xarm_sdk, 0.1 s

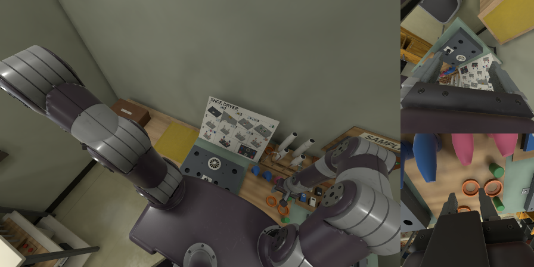R 338 -249 111, 0 1 -100, -2 -100 -1, 45. L 145 436 353, 25 -37 -89, 82 57 -1, 94. Base. Camera 3 32 963, 47 24 -85, 45 -89 0
right.set_servo_cartesian([338.4, -248.9, 111.0, -179.6, -0.1, -1.2])
right.set_gripper_position(411)
left.set_servo_cartesian([144.8, 435.7, 352.7, -179.5, 26.5, 125.1])
left.set_gripper_position(850)
base.move(0.0, 0.0, 0.0)

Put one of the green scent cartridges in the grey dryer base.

right.set_servo_cartesian([353.8, -297.8, 108.6, -180.1, -0.3, -3.7])
left.set_servo_cartesian([144.7, 435.7, 352.7, -179.5, 26.4, 125.1])
